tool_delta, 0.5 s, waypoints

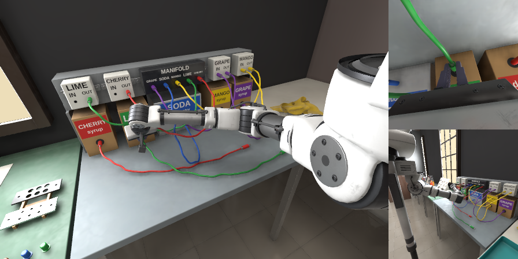R -250 433 634, -28 77 58, -90 1 -43, 14. Base. Camera 499, -3 54 84, 100 5 0

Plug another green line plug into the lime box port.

R471503525501501502486 B500500500
